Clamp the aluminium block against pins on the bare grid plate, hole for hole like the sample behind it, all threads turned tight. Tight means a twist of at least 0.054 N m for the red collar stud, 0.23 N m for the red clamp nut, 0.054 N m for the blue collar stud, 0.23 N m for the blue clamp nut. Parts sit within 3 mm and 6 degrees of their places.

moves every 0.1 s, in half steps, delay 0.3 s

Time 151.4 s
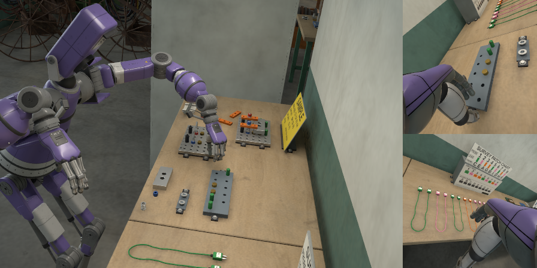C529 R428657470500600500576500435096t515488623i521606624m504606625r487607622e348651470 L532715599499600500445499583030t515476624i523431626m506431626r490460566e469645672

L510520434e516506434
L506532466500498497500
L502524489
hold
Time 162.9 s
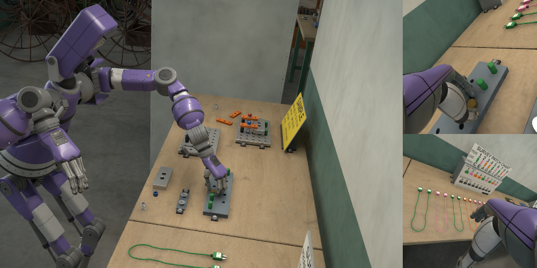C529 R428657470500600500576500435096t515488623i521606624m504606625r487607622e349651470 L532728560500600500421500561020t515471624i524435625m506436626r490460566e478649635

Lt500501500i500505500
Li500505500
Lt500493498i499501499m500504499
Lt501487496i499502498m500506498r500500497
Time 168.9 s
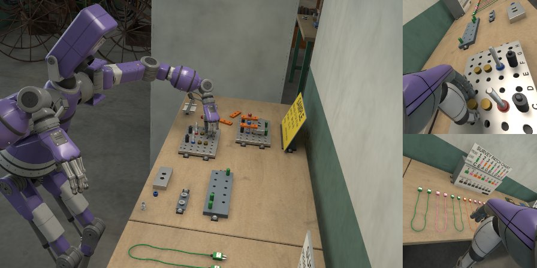C529 R428657470500600500576500435096t515488623i521606624m504606625r487607622e349651470 L528727674500600500462500592029t515475625i524432625m506431625r490459565e452659695

L510458458500488500500e499476504
L520468427499476501500
L524480409500474500500
L526490405500472500500
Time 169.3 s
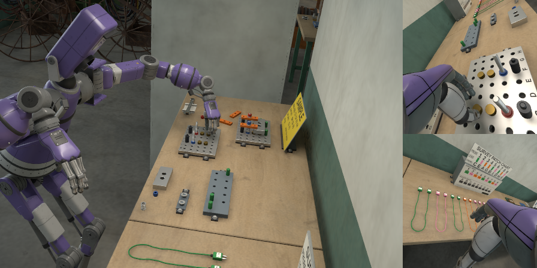C529 R428657470500600500576500435096t515488623i521606624m504606625r487607622e349651470 L529721671500600500461500592028t515475625i524432625m506431625r490460566e452657695

L527490403499470499500
L525490402499472499500
L525492402500472500500e533474463
L525492402500472500500e540468452
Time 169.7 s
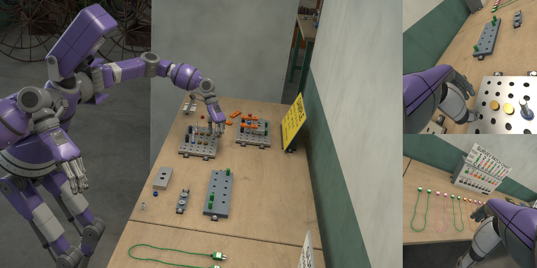C529 R428657470500600500576500435096t515488623i521606624m504606625r487607622e348651470 L534717652500600500442499582028t515475625i524432625m506431625r490460566e453653694

L526490405500472500500e541468445
L526492405500470500500
L527492401499470499500
L527490403499472499500e538490427
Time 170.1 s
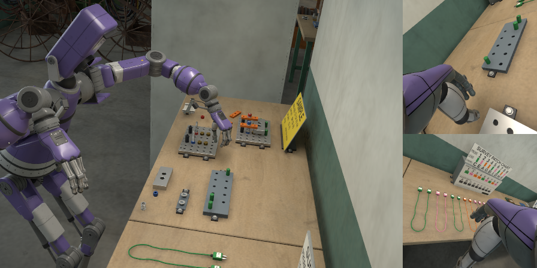C529 R428657470500600500576500435096t515488623i521606624m504606625r487607622e349651470 L541715628500600501425499566028t515475625i524432625m506431625r490460566e463646682

L526492405500472500500
L524496409500472500500
L517512435499480499500
L509528463499488499500
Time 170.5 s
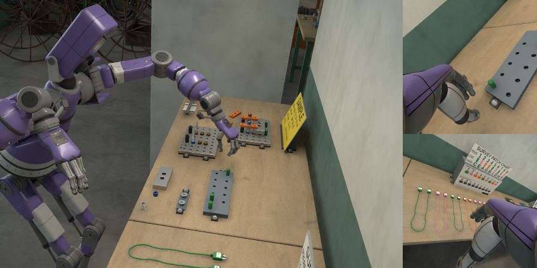C529 R428657470500600500576500435096t515488623i521606624m504606625r487607622e349651470 L546713609500600500414500551028t515475625i524432625m506431625r490460566e470643670

L504522490
L501506499
hold
hold
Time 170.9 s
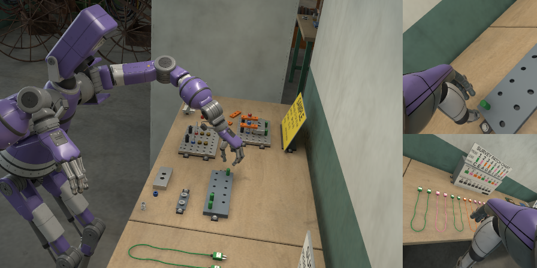C529 R428657470500600500576500435096t515488623i521606624m504606625r487607622e349651470 L549717596500600500408500539028t515475625i524432625m506431625r490460566e475644656

hold
L498510490
L495520479
L495530482
L498530490
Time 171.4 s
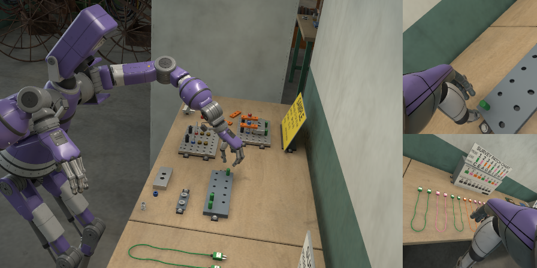C529 R428657470500600500576500435096t515488623i521606624m504606625r487607622e349651470 L549717596500600500408500539028t515475625i524432625m506431625r490460566e475644656

L498526496
L500518500
L500510500
hold
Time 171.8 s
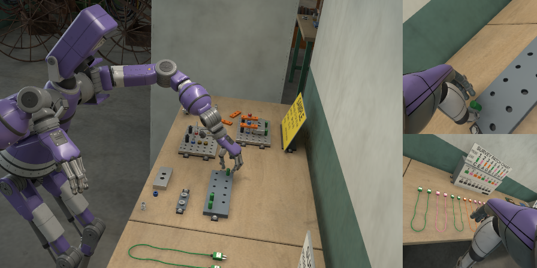C529 R428657470500600500576500435096t515488623i521606624m504606625r487607622e349651470 L548724593500600500408500539028t515475625i524432625m506431625r490460566e476648652

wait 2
Lt500494500i499504501m500505500
hold
Lt500494500i500505500m500505500
Lt500494500i500507500m500505500
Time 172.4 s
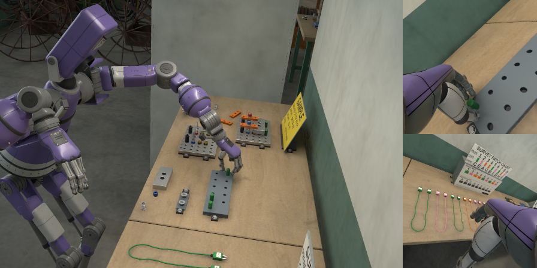C529 R428657470500600500576500435096t515488623i521606624m504606625r487607622e349651470 L548725593500600500408500539028t515475625i524432625m506431625r490460566e477649652

Lt499494500i500507500m500505500
Lt499494500i500507500m500506500
Lt500499499i500507499m500506499
Lt501494498i499503499m500502499
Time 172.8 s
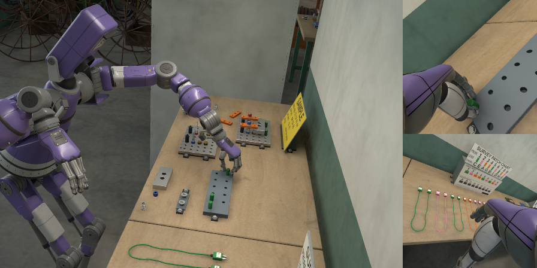C529 R428657470500600500576500435096t515488623i521606624m504606625r487607622e349651470 L548725593500600500408500539013t515467625i524439626m506438626r490460566e477649652

Lt501486495i499504497m499504497r500500498
Lt502479493i498506497m499506497r500500497
L500488500i498508497m499508496r500500497
L500466500i498509497r500500497
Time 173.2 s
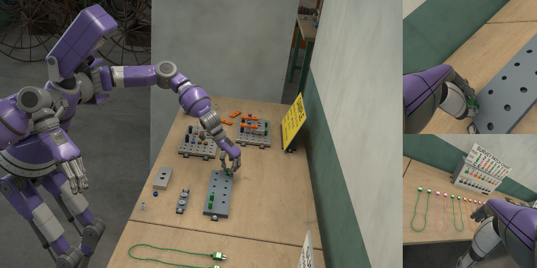C529 R428657470500600500576500435096t515488623i521606624m504606625r487607622e349651470 L548725593500600500408500539009t515467625i524444626m507442626r490460566e477649652

L497456521t502484494r500500497
L489466557t501486495i499508497m500508496r500500497
L481480588t501485494i498508497r500500497
L479490596500500503500t501484494m500509496r500499497e468488578
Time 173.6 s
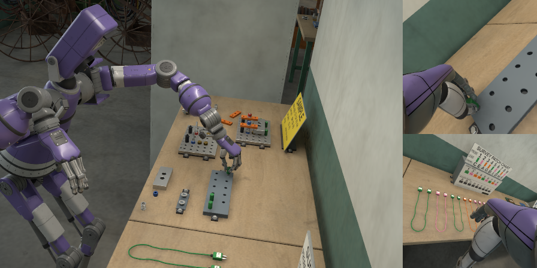C529 R428657470500600500576500435096t515488623i521606624m504606625r487607622e349651470 L548720593500600500408500539006t515463624i524443625m505440625r490460562e476646655

L479496599e465504579
L479498599t501486496i498507498m500508497r500499498e455514583
L477498598500500500500t501489496i499506498m501507497r500499498
L480494597t501488496
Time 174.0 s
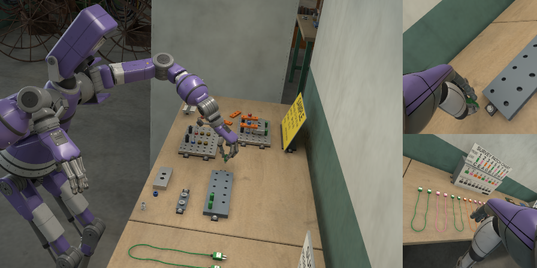C529 R428657470500600500576500435096t515488623i521606624m504606625r487607622e349651470 L545716609500600500408500539006t515463624i524444625m505440625r490459558e471644668

L479500599t501486495i499507497m500508496r500499499
L479498599t501484494i498507497m499509496
L479496599t501488496i498505498m500507497
L479496599m500507497
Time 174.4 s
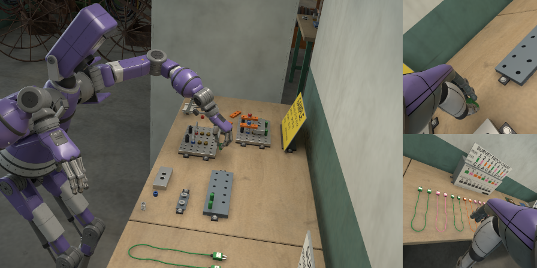C529 R428657470500600500576500435096t515488623i521606624m504606625r487607622e348651470 L540716631500600500408500539007t515464624i524444625m506440625r490458556e461647685

L480498597t501486495i498507498m500508496
L479498599t501484495m500509496
L479498599t501484494i498508497
L479496599
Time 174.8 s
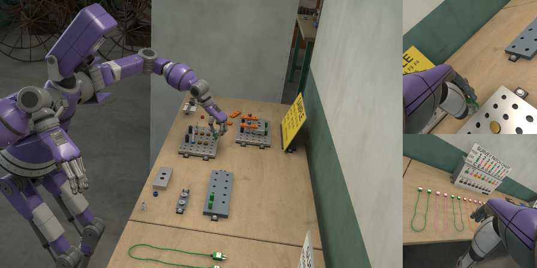C529 R428657470500600500576500435096t515488623i521606624m504606625r487607622e348651470 L535715653500600500408500539007t515463624i524443625m506440625r490457556e449650697

L483508579
L490524547
L497528519
Lt501489496i499505498m500507497
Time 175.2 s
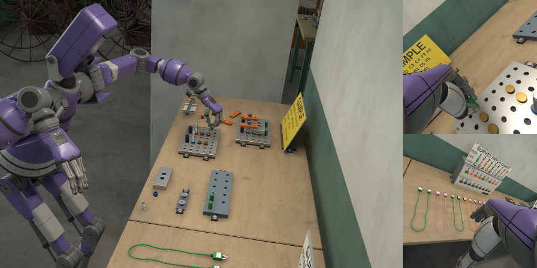C529 R428657470500600500576500435096t515488623i521606624m504606625r487607622e348651470 L531715675500600500408500539006t515463624i524444625m506440625r490457556e439653704

L500502500
hold
hold
L499506499500500497500
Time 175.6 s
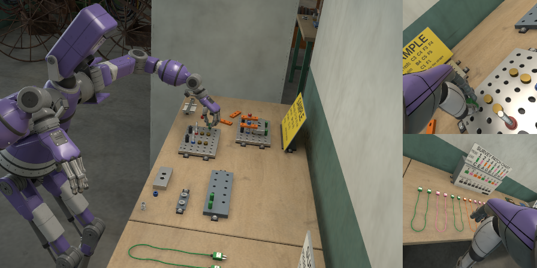C529 R428657470500600500576500435096t515488623i521606624m504606625r487607622e348651470 L529719681500600500408500539007t515464624i524444625m506440625r490457556e437654705

L497512497
L496514499500500497500
L499514499
L500516500
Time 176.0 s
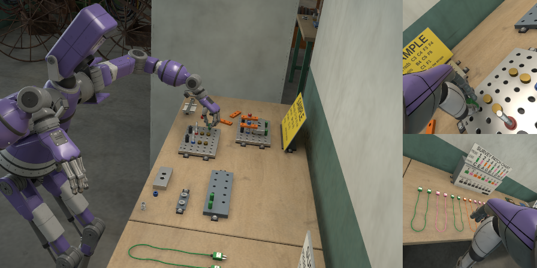C529 R428657470500600500576500435096t515488623i521606624m504606625r487607622e348651470 L529720681501600500408501539007t515464624i524444625m507440625r490457556e436654706

L500516500
L500510500
hold
hold
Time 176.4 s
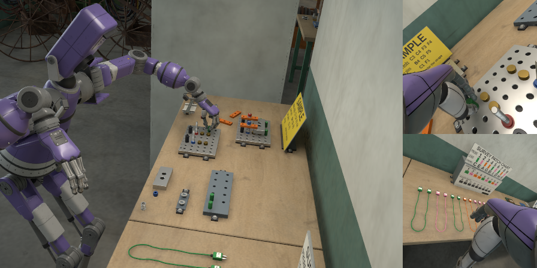C529 R428657470500600500576500435096t515488623i521606624m504606625r487607622e348651470 L529724681502600500408502539007t515464624i524444625m507440625r490457556e437655706

L500500500t501491498i499504499m499505498
Lt500497499i500501499m500502499
Lt500501500i500499500m500499500
Lt500501500i500499500m501499500
Lt500502500i500498500m500498500
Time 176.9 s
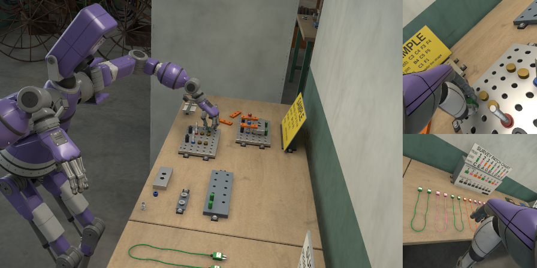C529 R428657470500600500576500435096t515488623i521606624m504606625r487607622e348651470 L529724681502600500408502539007t515464624i524444625m506440625r490457556e437655706

Lt500502500i500497500m500498500
Lt500506500i500493500m500494500r500501502
Lt500508500i500491500m500493500r500501505
Lt500506500m500496500r500501506
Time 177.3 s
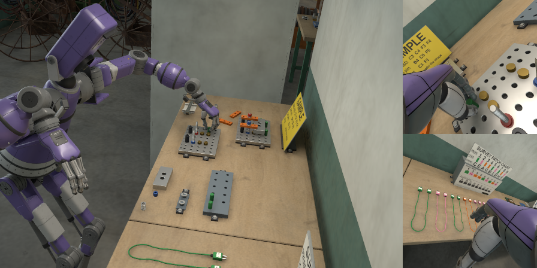C529 R428657470500600500576500435096t515488623i521606624m504606625r487607622e348651470 L529724681502600500408502539012t515467625i524442625m507438625r490457556e437655706

Lr500501506
Lr500501505
Li499499500r500501504
hold
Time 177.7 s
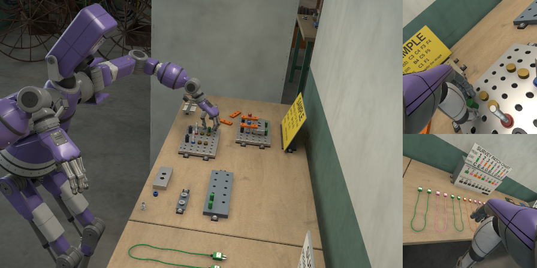C529 R428657470500600500576500435096t515488623i521606624m504606625r487607622e348651470 L529724681502600500408502539026t515474625i524433625m507432625r490459560e437655706

hold
L500496500
L500480500
L500462500
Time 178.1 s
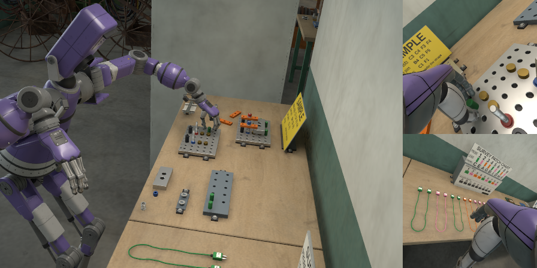C529 R428657470500600500576500435096t515488623i521606624m504606625r487607622e348651470 L529724681502600500408502539028t515474624i523432625m507432625r490460566e437655706

L500456500
L499460501
L500474500
hold
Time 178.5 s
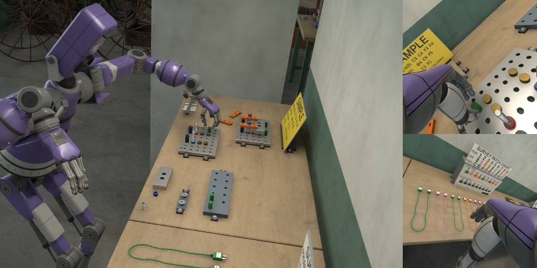C529 R428657470500600500576500435096t515488623i521606624m504606625r487607622e348651470 L529717681502600500408502539028t515474624i523432625m507432625r490460566e435654706

hold
hold
B496500500
B488498500
B481497501
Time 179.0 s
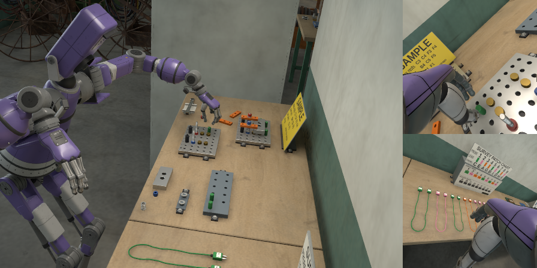C529 R428657470500600500576500435096t515488623i521606624m504606625r487607622e348651470 L529714681502600500408502539028t515474624i523432625m507432625r490460566e435654707

B483497501
hold
hold
hold
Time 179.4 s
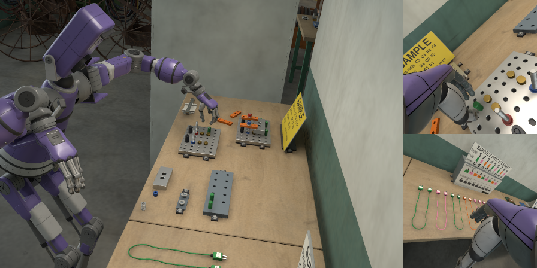C529 R422657471500600500576500435096t515488623i521606624m504606625r487607622e342651471 L523714682502600500408502539028t515474624i523432625m507432625r490460566e428654708

hold
hold
hold
hold
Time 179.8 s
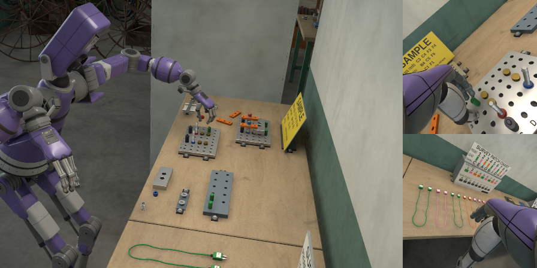C529 R422657471500600500576500435096t515488623i521606624m504606625r487607622e342651471 L523715682502600500408501539028t515474624i523432625m507432625r490460566e428654708

L504482490
L501466474500502500500
L504474442500504500500
L508494413500504500500
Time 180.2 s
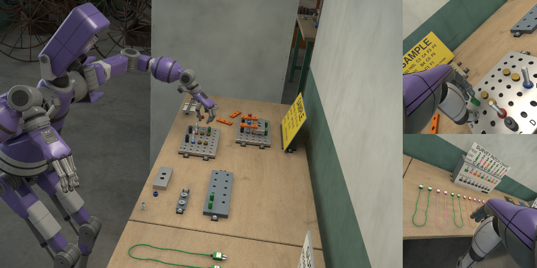C529 R422657471500600500576500435096t515488623i521606624m504606625r487607622e342651471 L522714682502600500408502539028t515474624i523432625m507432625r490460566e428654708

L510502399500506500500
L508502395500506500500
L508502395500506500500
L508504400499506501500e549486466
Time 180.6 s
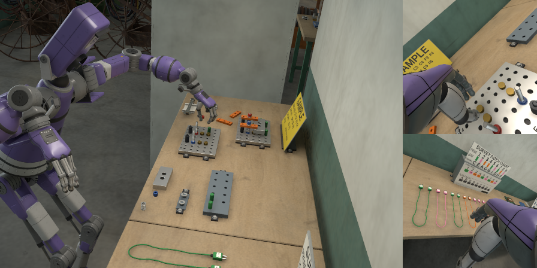C529 R421657471500600500576500435096t515488623i521606624m504606625r487607622e342651471 L523710668502600500409502541028t515474624i523432625m507432625r490460566e434653705

L510504399499506501500
L509502396500506500500
L508502398500506500500
L507502399500506500500
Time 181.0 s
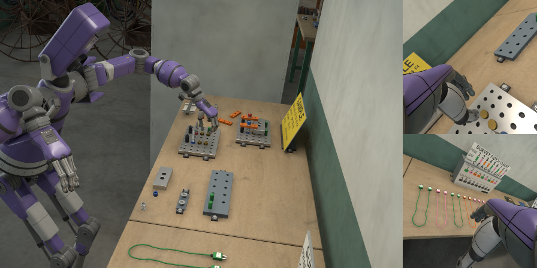C529 R421657471500600500576500435096t515488623i521606624m504606625r487607622e342651471 L525710645501600500411501545028t515474624i523432625m507432625r490460566e444650697

L508504398500506500500e550490440
L509504396500506500500e548486433
L509502396500506500500
L508502398500506500500
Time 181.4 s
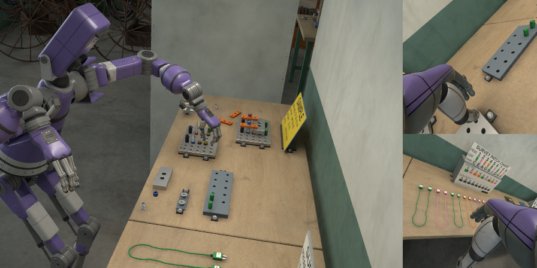C529 R421657471500600500576500435096t515488623i521606624m504606625r487607622e342651471 L527711622501600500413501549028t515474624i523432625m507432625r490460566e455649685

L507506399500506500500
L510500399499506499500e535498421
L508502400500506500500
L509502396500506500500
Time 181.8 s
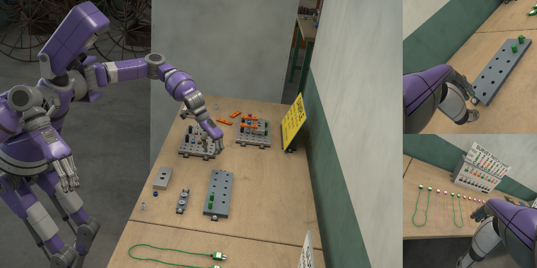C529 R421657471500600500576500435096t515488623i521606624m504606625r487607622e342650471 L529712602500600500415500553028t515474624i523432625m507432625r490460566e463648673

L509500396499506499500
L508504398500506500500
L508502400500506500500e507510405
L507506407500506500500e501510405
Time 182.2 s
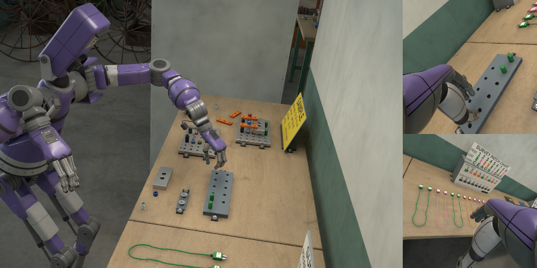C529 R421657471500600500576500435096t515488623i521606624m504606625r487607622e342651471 L531712576500600500418500557028t515474624i523431625m507432625r490460566e471649649

L506518433
L503532463
L502524486
hold
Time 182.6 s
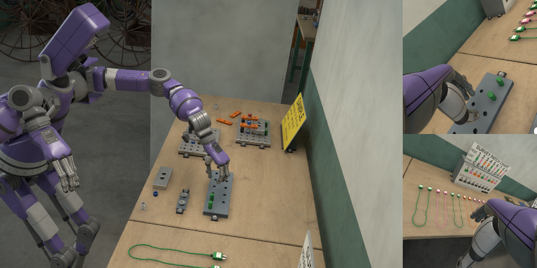C529 R421657471500600500576500435096t515488623i521606624m504606625r487607622e342651471 L532713557499600500420499561028t515474624i523431625m507432625r490460566e472651633

hold
hold
L492508491
L486518482499502499500
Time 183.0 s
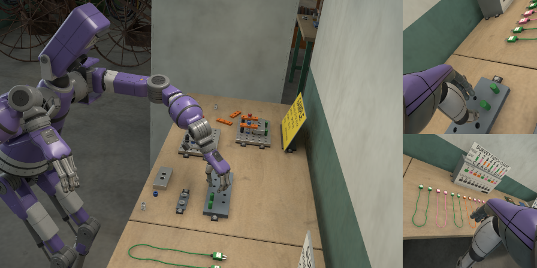C529 R421657471500600500576500435096t515488623i521606624m504606625r487607622e342651471 L533717552499600500421499561028t515474624i523431625m507432625r490460566e471655627

L488526484
L494528492
L498526496
L500518500
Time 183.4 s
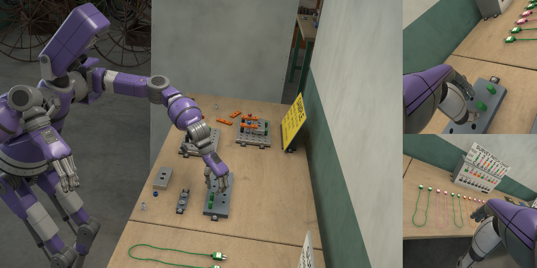C529 R421657471500600500576500435096t515488623i521606624m504606625r487607622e342651471 L531720550500600500421500561028t515474624i523431625m507432625r490460566e471656626

L500508500
hold
hold
Lt500497500i500502500m500503500
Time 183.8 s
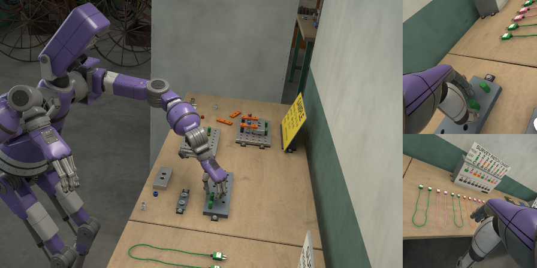C529 R421657471500600500576500435096t515488623i521606624m504606625r487607622e342651471 L530725549500600500421500562028t515474624i523431625m507432625r490460566e471659625

Lt500494500i500504500m500505500
Lm500505500
Lt500495500i500504500m500506500
Lt500495500i500504500m500506500
Lt500495500i500504500m500506500
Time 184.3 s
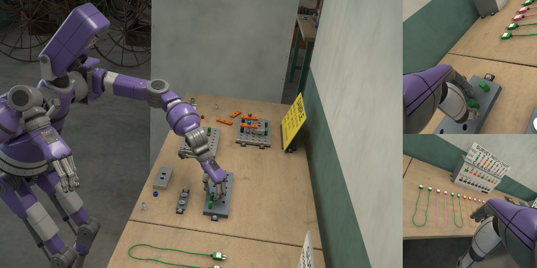C529 R421657471500600500576500435096t515488623i521606624m504606625r487607622e342651471 L530725549500600500421500562019t515470625i523435625m507436626r490460566e471659625

Lt500495500i500504500m500506500
Lt500500499i500504500m500501499
Li500504500
Lt500496499i500499500m500503499
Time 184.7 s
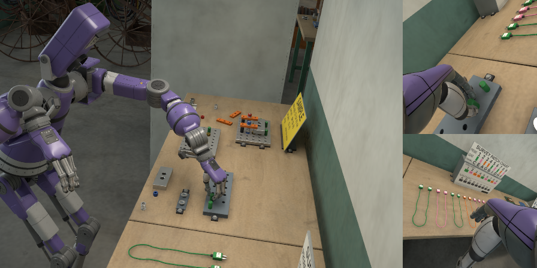C529 R421657471500600500576500435096t515488623i521606624m504606625r487607622e342651471 L530725549500600500421500561011t515466625i523439625m507442626r490460566e471659625

Lt501489497i500501499m499506498r500500499
Lt501484496i499504498m499508497r500500497
L500498500i499506498
L500478500r500500497
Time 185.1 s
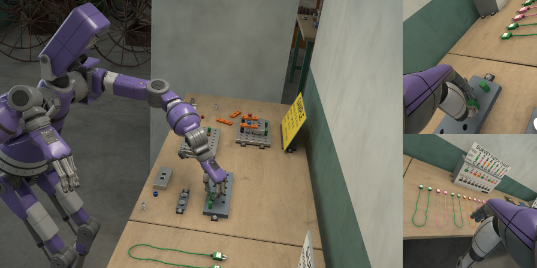C529 R421657471500600500576500435096t515488623i521606624m504606625r487607622e342651471 L530725549500600500421500561009t515466624i524440625m507443626r490460566e471659625

L499458507i499507498m500508497r500500497
L502460540500506500500e505468545
L503472575500512500500t500487496r500500497
L503484596500514500500t501486495i498508497
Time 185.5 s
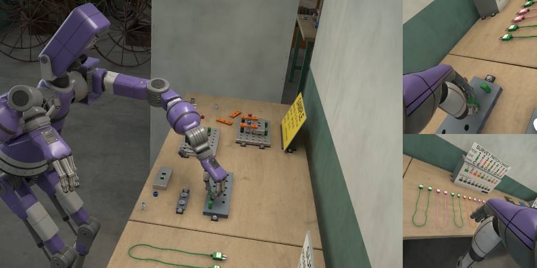C529 R421657471500600500576500435096t515488623i521606624m504606625r487607622e342651471 L530720550500600500421500561007t515464624i524440625m506444626r490460562e471656626

L502494603501514501500t501484494i498509497m499508496r500499497
L502496600501514501500t501483494
L502498600500516500500r500499498e485500586
L503498602500516500500i498510496r500499499e481504582
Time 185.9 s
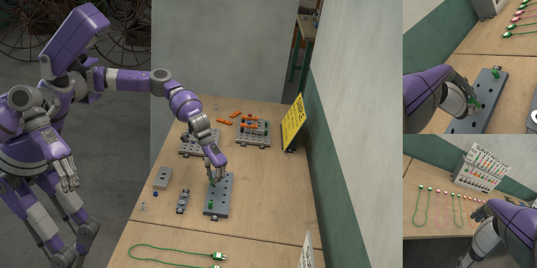C529 R421657471500600500576500435096t515488623i521606624m504606625r487607622e342651471 L531716566501600500427501568007t516464624i524440625m506444626r490460559e472653640

L503498599499514501500e477506574
L502498600500514503500r500499499
L503498599501516501500
L502500603501516501500
